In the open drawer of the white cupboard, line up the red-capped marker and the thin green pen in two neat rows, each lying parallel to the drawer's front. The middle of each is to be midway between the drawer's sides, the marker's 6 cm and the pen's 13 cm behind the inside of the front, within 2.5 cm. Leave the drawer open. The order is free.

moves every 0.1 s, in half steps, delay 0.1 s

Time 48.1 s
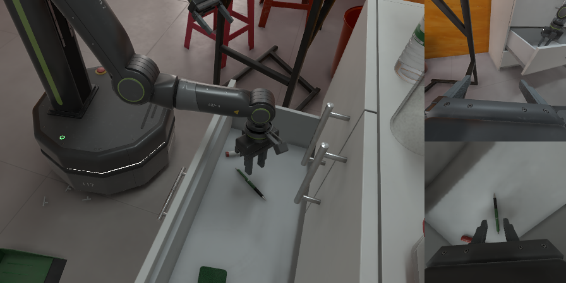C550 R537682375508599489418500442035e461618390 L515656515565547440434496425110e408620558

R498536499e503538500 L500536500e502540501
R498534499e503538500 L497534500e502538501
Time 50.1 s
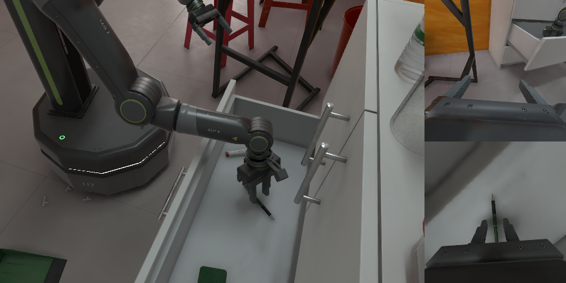C550 R540693359514597479417500444035e462627384 L515666515565547440434496425110e407632558

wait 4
R499496502
hold
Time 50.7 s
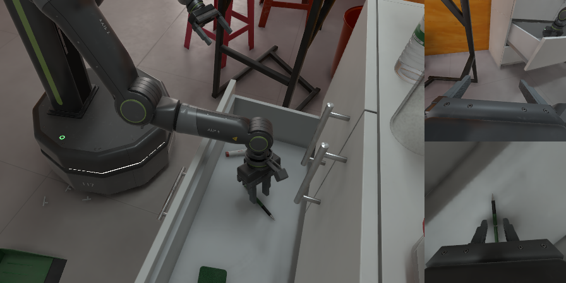C550 R540693359515597479417500444035e462627384 L515666515565547440434496425110e407632558

hold
R498500499
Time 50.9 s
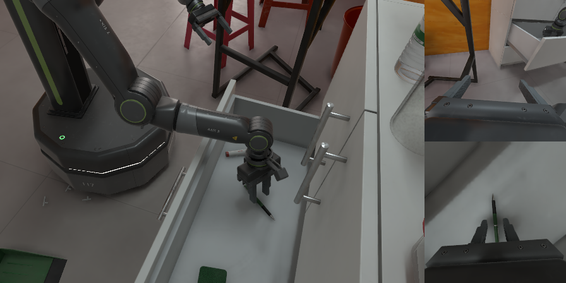C550 R541693360515597479417500444035e462627384 L515666515565547440434496425110e407632558

hold
R500504500
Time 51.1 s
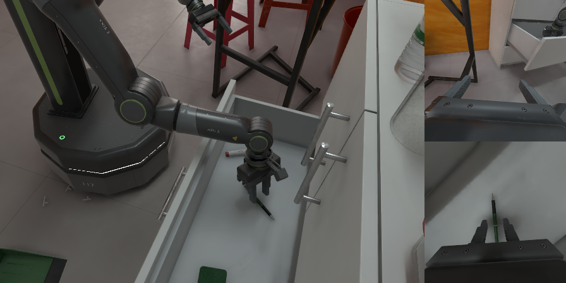C550 R540693360514597479417500444035e462627384 L515666515565547440434496425110e407632558

R500514500
R500522500
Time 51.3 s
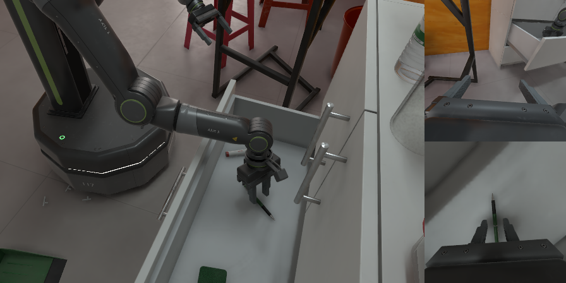C550 R541694360514597479417500444035e462627384 L515666515565547440434496425110e407632558

R499526502
R499524502500500500465
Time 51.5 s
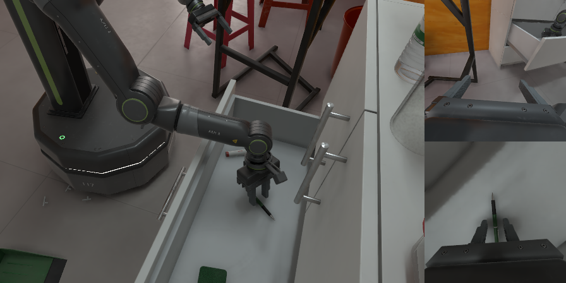C550 R541697359514597479417500444035e463627384 L515666515565547440434496425110e407632558

R498516499
R498508499
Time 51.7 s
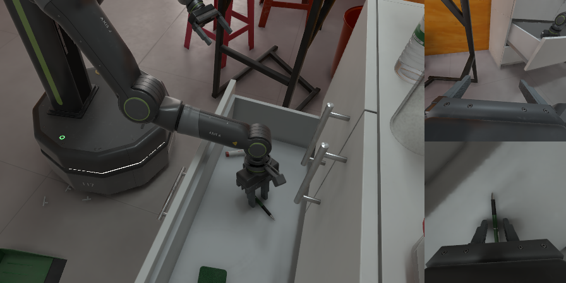C550 R541699360514597479417500444035e464627385 L515666515565547440434496425110e407632558

hold
hold
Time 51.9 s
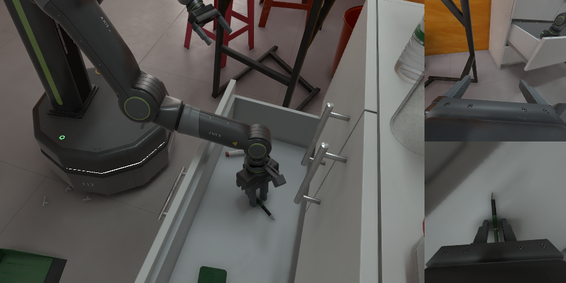C550 R541699360514597479417500444022e464626385 L515666515565546440434496425110e407632558

hold
hold
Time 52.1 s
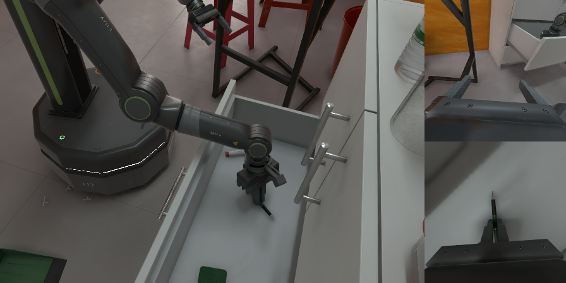C550 R541699360515597479417500444009e464626385 L515666515565546440434496425110e407632558

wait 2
R495490496499506502500
R492474494499514502500
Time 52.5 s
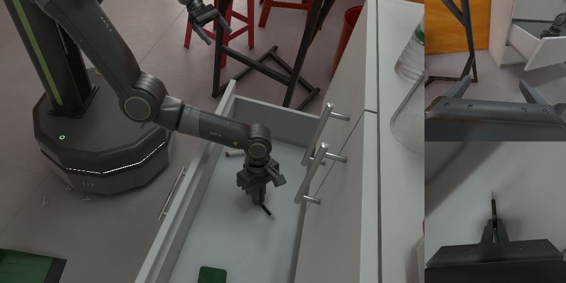C550 R541699360515597479417500444009e464626385 L515666515565546440434496425110e408632558

R487460481498528499500
R476460467498544499500
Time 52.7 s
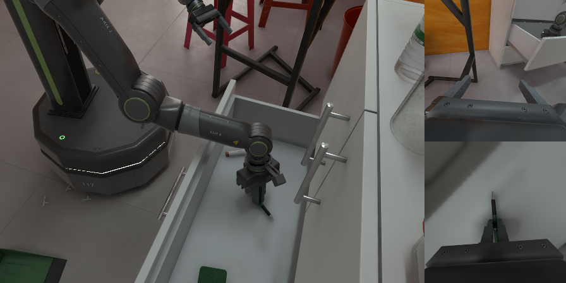C550 R540697359513597478415499448009e463627384 L515666515565547440434496425110e408632558

R470472457500554500500
R469486453500556500500
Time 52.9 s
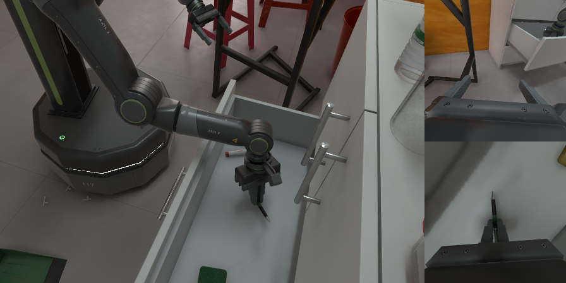C550 R538693355510596475407500463009e462627382 L515666515565547440434496425110e407632558

R467496452500556500500
R467504455500556500500
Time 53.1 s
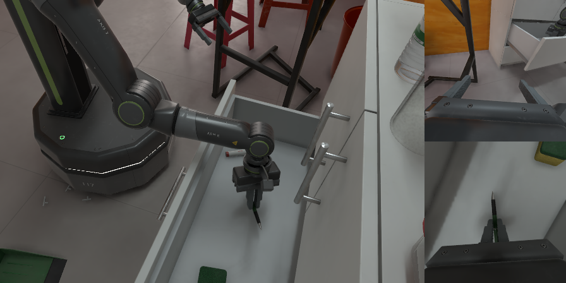C550 R534691350504596474401500484009e462626379 L515666515565547440434496425110e407632558

R472514461500550500500
R477522468500544500500
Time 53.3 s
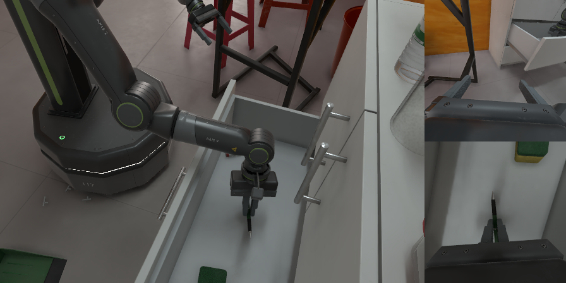C550 R531692345498597474400500506009e462624376 L515666515565547440434496425110e407632558

R484526479500532500500
R492526491500518500500
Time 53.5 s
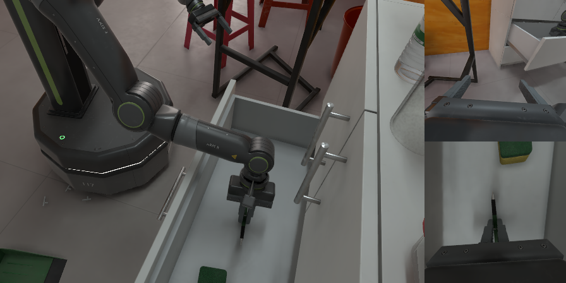C550 R528694341494597475403499523009e464623375 L515666515565547440434496425110e407632558

R495520496500510500500
R497510500
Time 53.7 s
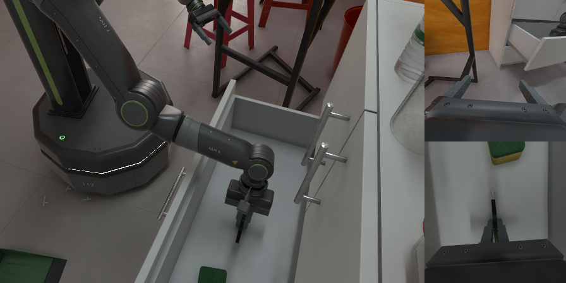C550 R527698340491597476405499530009e466621375 L515666515565547440434496425110e407632558

R499504502
hold
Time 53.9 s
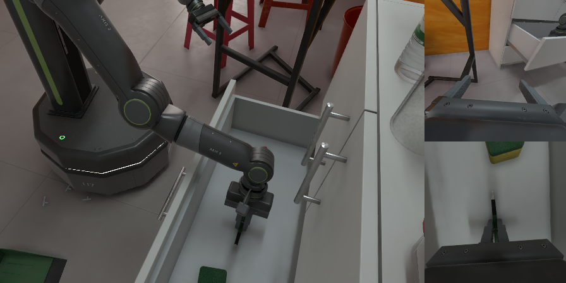C550 R527699340491597476405499532009e467621375 L515666515565547440434496425110e407632558

hold
hold
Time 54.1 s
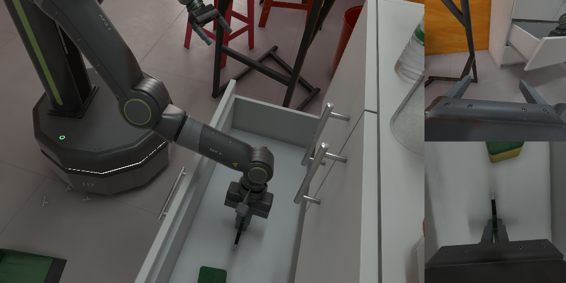C550 R527699340491597476405499532009e467620375 L515666515565547440434496425110e407632558

R499498502498500499513
hold
hold
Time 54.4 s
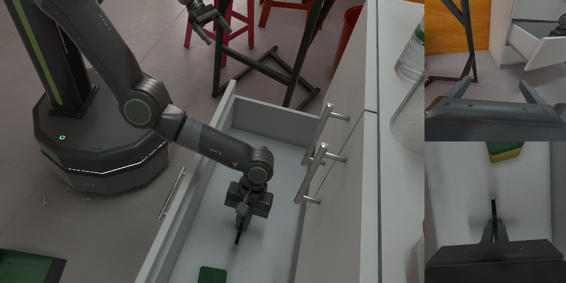C550 R527699340492597475405500532009e467621375 L515666515565547440434496425110e407632558

hold
hold
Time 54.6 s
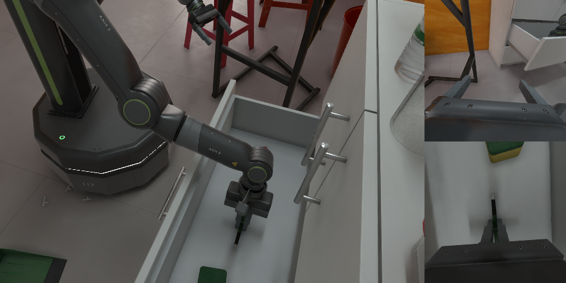C550 R527699340492596475405500532013e466621375 L515666515565547440434496425110e407632558

hold
R499492502500502500500
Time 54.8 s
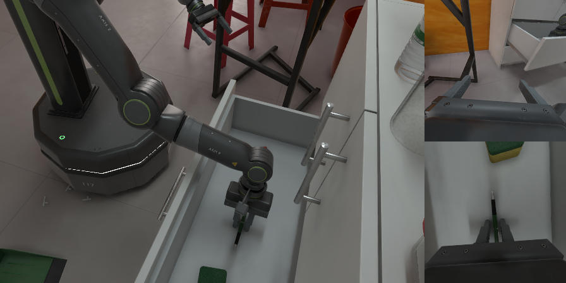C550 R527699340492596475405500532022e466621375 L515666515565547440434496425110e407632558

R502478504501506498500
R507464519501516498500
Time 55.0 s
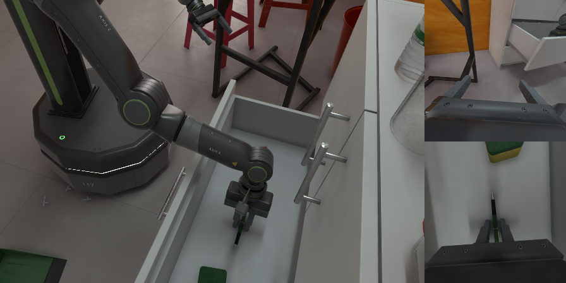C550 R527699340491596475405500533022e466621375 L515666515565547440434496425110e407632558

R516452547503530500500
R522454573504538498500
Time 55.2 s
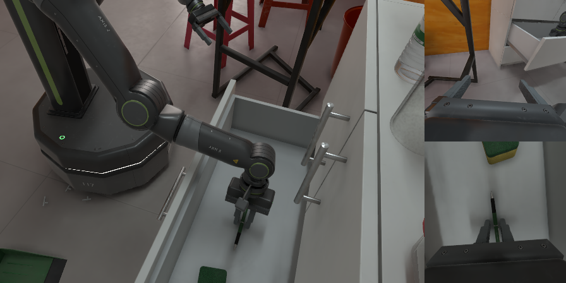C550 R528695342491597476408500538022e466621375 L515666515565547440434496425110e407632558

R523466589503542497500
R519478596501544498500
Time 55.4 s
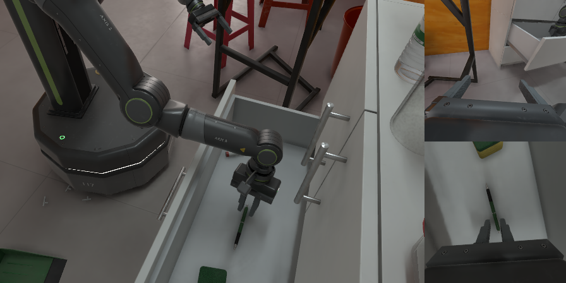C550 R530690350488597479414500551022e467622378 L515666515565547440434496425110e407632558

R518484598503542500500
R515490598502542501518
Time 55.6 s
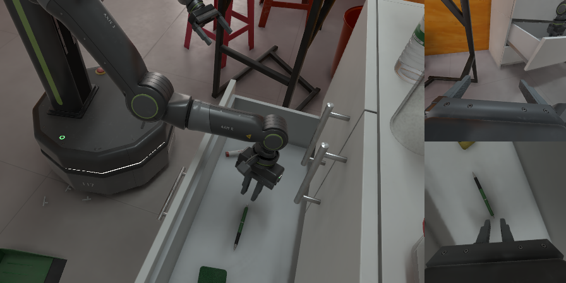C550 R533687361486597482424501565022e470622383 L515666515565547440434496425110e407632558

R511494600502542501500
R507496602500542500500
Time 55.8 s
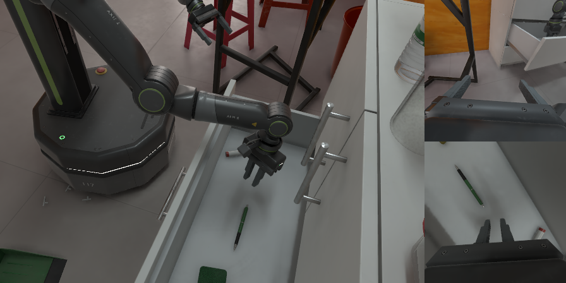C550 R534686372483597485436500576022e472622389 L515666515565547440434496425110e407632558

R501498599499542502500
R499500595500540503500
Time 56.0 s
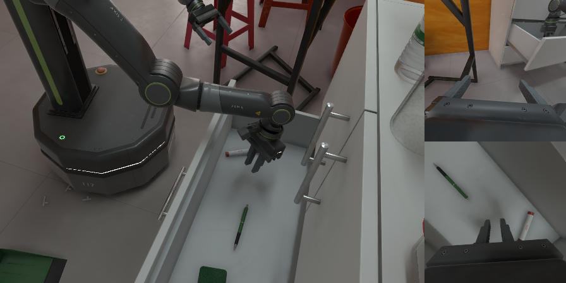C550 R535686383480597488449500586022e474622395 L515666515565547440434496425110e407632558

R497504586500538503500
R494510567499534502500
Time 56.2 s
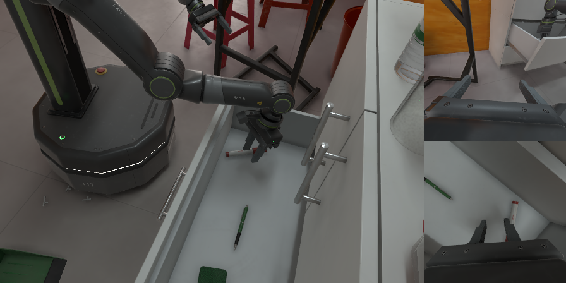C550 R535686394478597491463500593040e476621401 L515666515565547440434496425110e407632558

R493518543499526502500
R496520523500516503500
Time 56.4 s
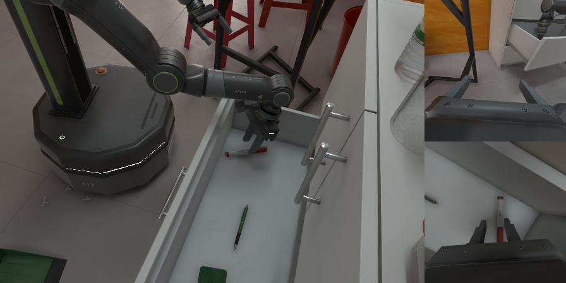C550 R535687402476597494476500597040e476621405 L515666515565547440434496425110e407632558

R498516509
R499510502
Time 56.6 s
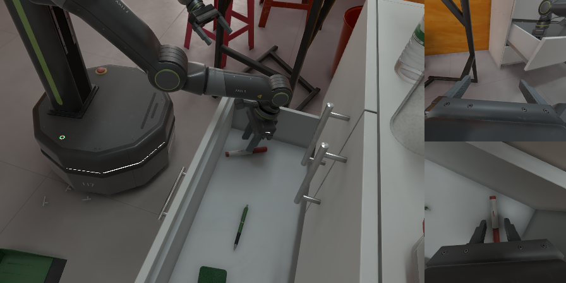C550 R534690405474597495482500598040e478620406 L515666515565547440434496425110e407632558

hold
hold
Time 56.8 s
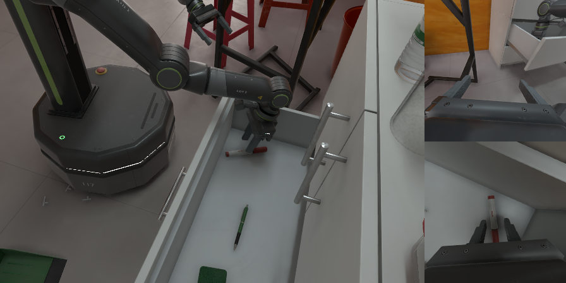C550 R534691405474596496483500599040e478620406 L515666515565547440434496425110e407632558

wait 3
R497500497
hold
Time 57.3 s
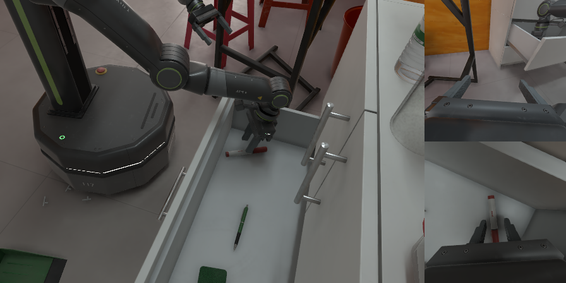C550 R534691405474597496483500598040e478620406 L515666515565547440434496425110e407632558

hold
hold
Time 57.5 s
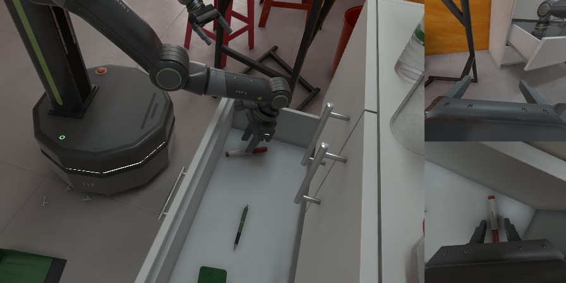C550 R534692405474597496483500598040e478620406 L515666515565547440434496425110e407632558

R498486499
R498482496
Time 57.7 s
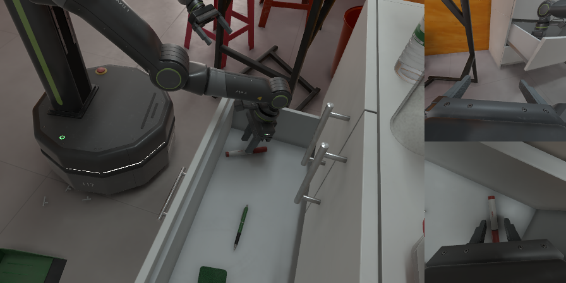C550 R534691405474596496483500598040e478620406 L515666515565547440434496425110e407632558

R497508495
R497536495500498500500
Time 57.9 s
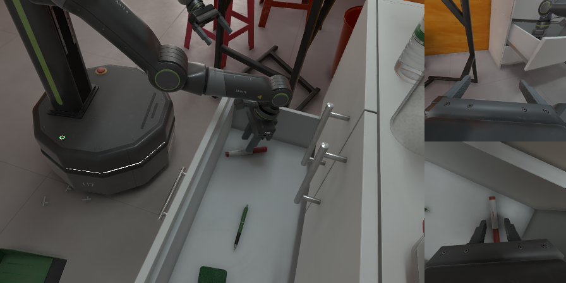C550 R534690404474597496483500598040e477620406 L515666515565546440434496425110e407632558

R498538496
R498528499500498500460
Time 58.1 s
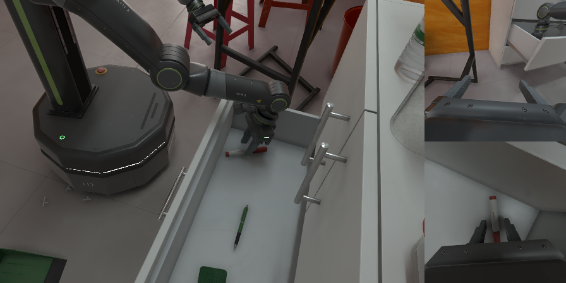C550 R534695404474596495482500598040e478619406 L515666515565547440434496425110e407632558

R500516500
R500508500
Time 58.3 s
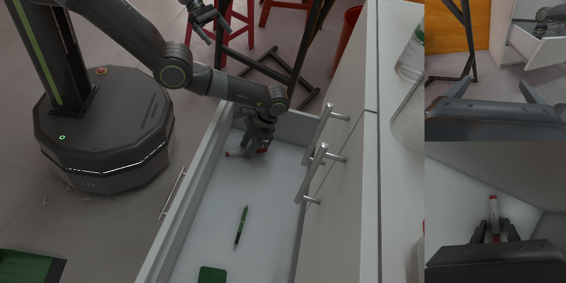C550 R534698404474596495481500598040e480618406 L515666515565547440434496425110e407632558

R497504500
hold
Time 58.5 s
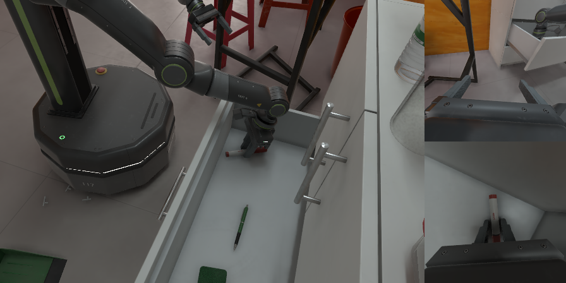C550 R534699404474596495481500598018e481617406 L515666515565547440434496425110e407632558

hold
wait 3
R500490497
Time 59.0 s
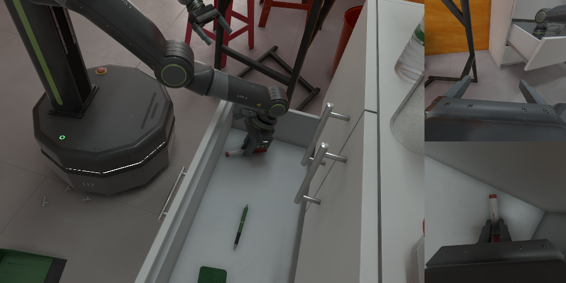C550 R534699404474596495481500598016e481617406 L515666515565547440434496425110e407632558

R499480492
R494466466501494498500
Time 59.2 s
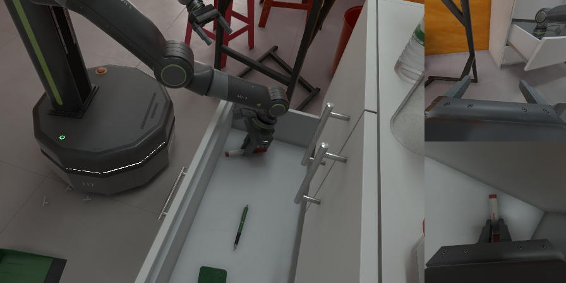C550 R534698404474596495481500598016e481617406 L515666515565547440434496425110e407632558

R489460441501486498500
R483468421502474501500
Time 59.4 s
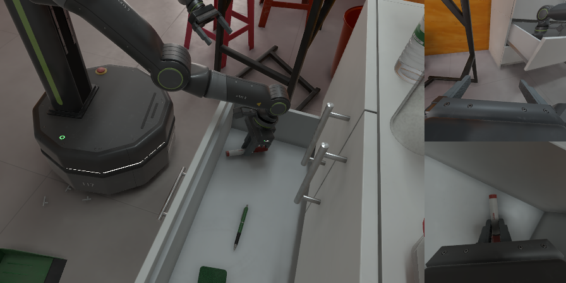C550 R534694401475597495479500598016e478620404 L515666515565546440434496425110e407632558

R476480410503462503500
R473490405504456501500
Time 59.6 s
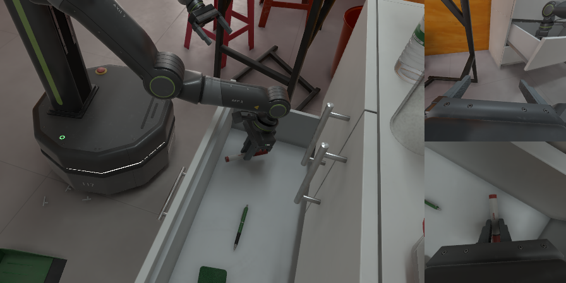C550 R532691392475597493470499595016e474622399 L515666515565546440434496425110e407632558

R470494405503452503500
R464498408503450503500
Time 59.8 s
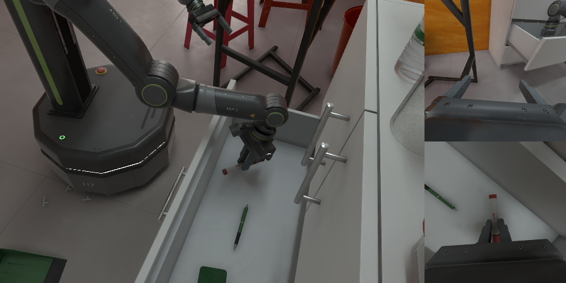C550 R529690381476597491454497589016e470624393 L515666515565547440434496425110e407632558

R462502408503450503500
R458506410503448503500
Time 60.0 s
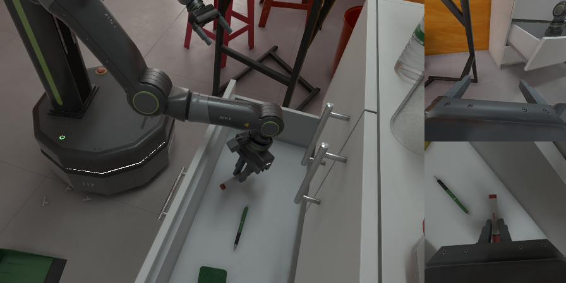C550 R525689371477597487438495578016e466626388 L515666515565547440434496425110e407632558

R458510416503448503500
R460514426500452503500
